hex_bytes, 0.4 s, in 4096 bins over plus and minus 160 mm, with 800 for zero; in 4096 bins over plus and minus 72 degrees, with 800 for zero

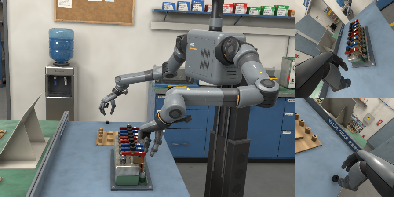R -232 643 2252, 0 100 0, -93 0 -36, 30, tips 16 24 123, 26 70 125, 6 70 124, -13 41 67. L 29 503 1263, -13 98 -11, 66 0 -75, 13, tips 16 -26 123, 25 -67 125, 6 -43 74, -13 -40 67. Base. Camera 719, 1 23 97, 100 -5 0

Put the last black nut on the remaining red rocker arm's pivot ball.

7FD7FC95F800800800B06800800800800800800800800800800800800800800800800800800DD7800800800800800800800800800800800800800800800
